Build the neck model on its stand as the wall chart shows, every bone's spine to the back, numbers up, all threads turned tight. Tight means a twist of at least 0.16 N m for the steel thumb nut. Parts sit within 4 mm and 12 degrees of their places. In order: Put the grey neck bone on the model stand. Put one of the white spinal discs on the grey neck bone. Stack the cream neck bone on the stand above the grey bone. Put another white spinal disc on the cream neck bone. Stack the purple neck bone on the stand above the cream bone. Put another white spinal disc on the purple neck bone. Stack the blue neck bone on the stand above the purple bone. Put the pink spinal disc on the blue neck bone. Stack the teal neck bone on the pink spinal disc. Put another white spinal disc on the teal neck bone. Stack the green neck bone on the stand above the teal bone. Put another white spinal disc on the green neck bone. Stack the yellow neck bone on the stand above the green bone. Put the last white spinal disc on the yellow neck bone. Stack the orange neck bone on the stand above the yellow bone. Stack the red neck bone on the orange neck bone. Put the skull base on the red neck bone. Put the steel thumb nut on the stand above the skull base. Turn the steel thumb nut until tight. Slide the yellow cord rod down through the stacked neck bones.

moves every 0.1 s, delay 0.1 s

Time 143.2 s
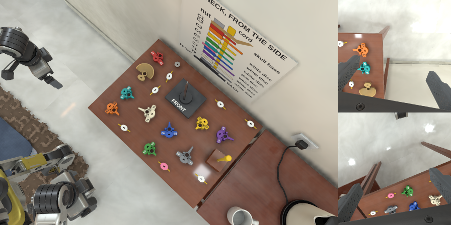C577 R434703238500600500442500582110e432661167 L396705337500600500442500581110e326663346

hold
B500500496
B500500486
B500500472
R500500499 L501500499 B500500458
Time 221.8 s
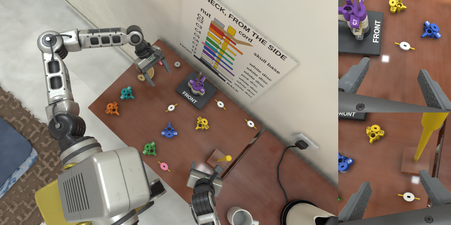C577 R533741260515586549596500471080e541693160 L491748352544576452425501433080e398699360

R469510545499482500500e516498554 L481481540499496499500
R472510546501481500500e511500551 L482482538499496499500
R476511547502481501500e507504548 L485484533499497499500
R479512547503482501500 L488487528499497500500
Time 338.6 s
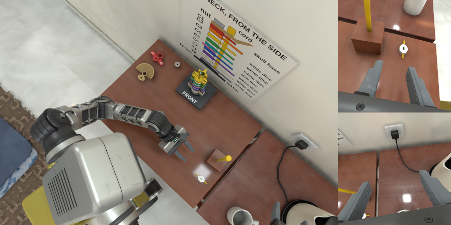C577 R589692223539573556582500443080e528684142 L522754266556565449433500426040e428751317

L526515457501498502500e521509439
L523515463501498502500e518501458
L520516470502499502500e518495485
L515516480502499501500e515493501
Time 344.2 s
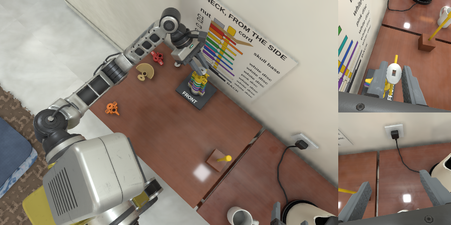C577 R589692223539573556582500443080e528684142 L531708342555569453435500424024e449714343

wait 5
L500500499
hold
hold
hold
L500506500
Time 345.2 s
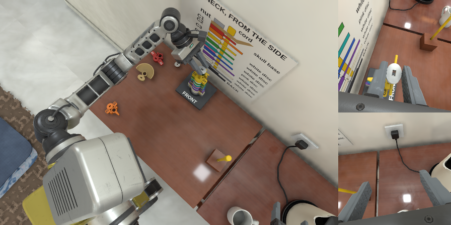C577 R589692223539573556582500443080e528684142 L531709342555569453435500424024e449714343

L500513500
L500516501
L500516501
L501518501
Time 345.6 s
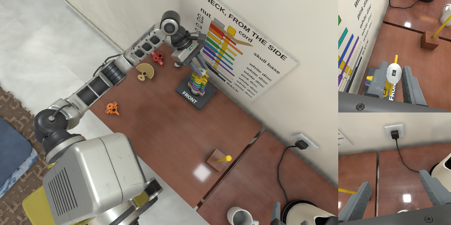C577 R589692223539573556582500443080e528684142 L531713342555569453435500424024e448717342

L501522501
L500524501
L501525500
L501520501
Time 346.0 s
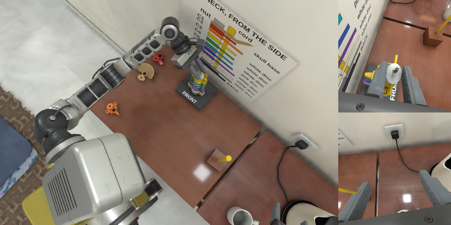C577 R589692223539573556582500443080e528684142 L531723342555569453435500424024e445723340

L501514501501500500516
hold
L501502500
hold
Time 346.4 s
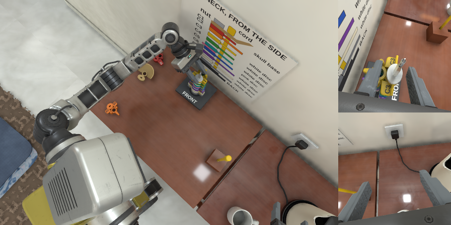C577 R589692223539573556582500443080e528684142 L531728342555570454435500424040e444724340

hold
hold
L500500500
Le493494508
Le487489515
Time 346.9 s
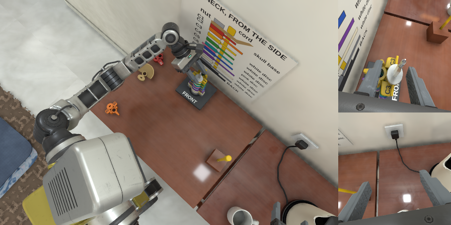C577 R589692223539573556582500443080e528684142 L531728342555570454435500424040e443724341

Le486486517
Le487486515
Le488484514
Le489483513
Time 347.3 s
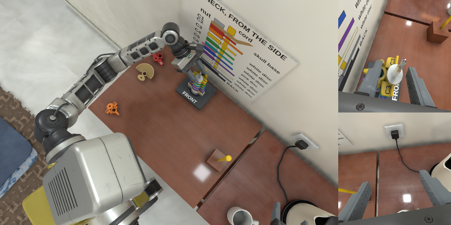C577 R589692223539573556582500443080e528684142 L531728342555570454435500424040e439719346

Le490483512
hold
hold
hold
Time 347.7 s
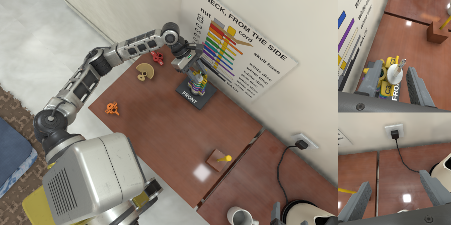C577 R589692223539573556582500443080e528684142 L531728342555570454435500424040e435713351

L493491505
L486482511e490490508
L479477514500503501500
L474478513501507502540
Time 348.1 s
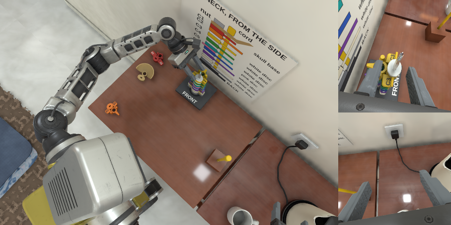C577 R589692223539573556582500443080e528684142 L527723345555570454435500424040e433711352

L466486508502513502540
L460495501503517503540
L458503496504518503511
L458509493504518503500
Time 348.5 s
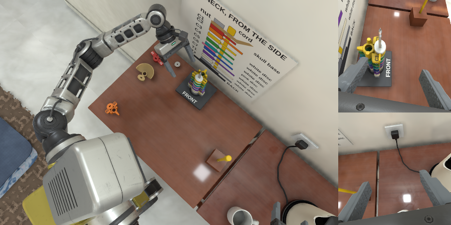C577 R589692223539573556582500443080e528684142 L512718347542573447421500438087e427707355

L459514490503519503500
L462517489503519502500
L465521489504519502500
L466523488504519502500
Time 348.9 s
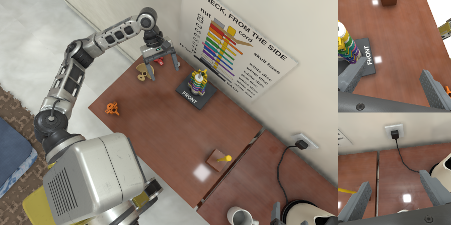C577 R589692223539573556582500443080e528684142 L495724343524578442407501462087e418709356

L468525488504518502500e480497502
L469525488503518501500e479495502
L470525487503519500500
L470526487503519501500
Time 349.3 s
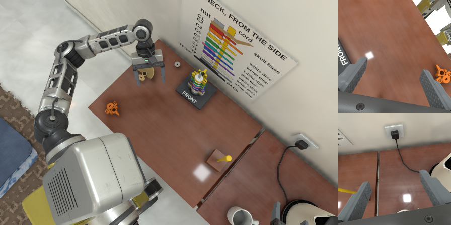C577 R589692223539573556582500443080e528684142 L480735338506581442401500490087e409709357

L469525487503518501500
L469524487503518500500
L467523487503518500500
L466522487502519500500
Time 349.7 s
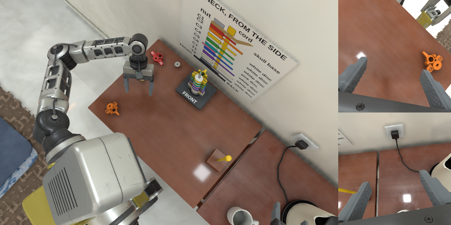C577 R589692223539573556582500443080e528684142 L467746332490584447402500518087e402711355

L464520486502519499500
L462519486502518499500
L461518487501518500500
L463517488501518500500
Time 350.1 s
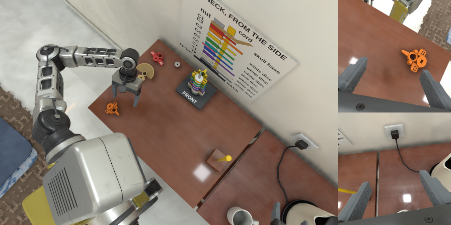C577 R589692223539573556582500443080e528684142 L449756325476586455412500548087e390710353

L467517490501515500500
L472516491501513500500
L480514494501511500500
L488513497500508500500
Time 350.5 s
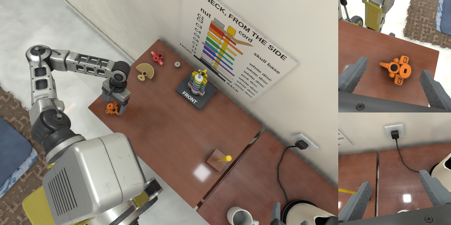C577 R589692223539573556582500443080e528684142 L436763321467587462424500565087e383708352

L495508499500504500500
hold
hold
L500512499
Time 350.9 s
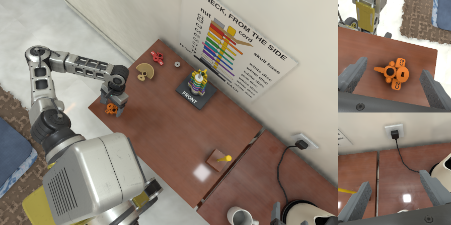C577 R589692223539573556582500443080e528684142 L435765321466587463426500567087e383708351

L500524499
L500526500
L500521500
L500515500
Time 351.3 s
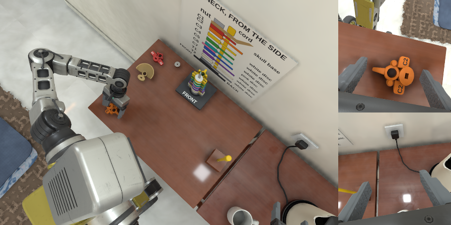C577 R589692223539573556582500443080e528684142 L435775320466586463426500567087e384712350

L500510500
L500505500
hold
hold
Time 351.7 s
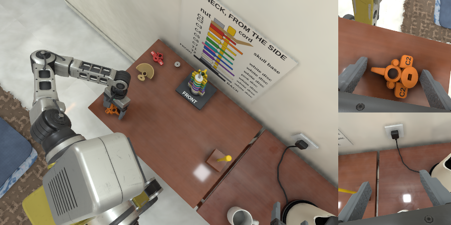C577 R589692223539573556582500443080e528684142 L435778320466587463426500567087e384713350

L500500500500501500478
hold
hold
hold
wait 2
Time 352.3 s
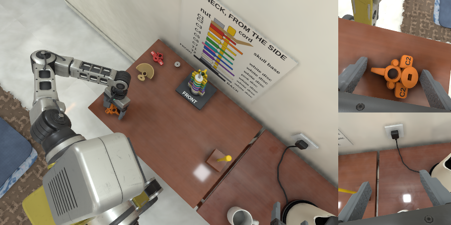C577 R589692223539573556582500443080e528684142 L435778320466587464427500568087e384713350

hold
hold
L500498500
L500490500500500500493
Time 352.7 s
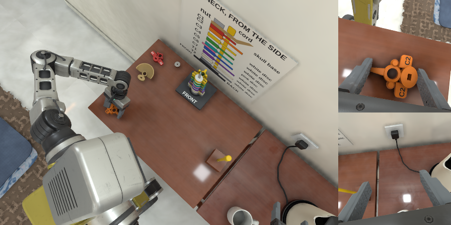C577 R589692223539573556582500443080e528684142 L435777320466587463427500568072e384713350

L501481501500499500500
L504475501500496500500
L508472501500492500500
L519471503499487500500
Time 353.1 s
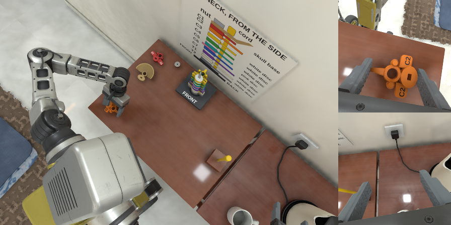C577 R589692223539573556582500443080e528684142 L436769321467587462424500565072e384710351

L528471505499483500500
L535473506499482501500
L537474507499481501500
L539473508499481500500
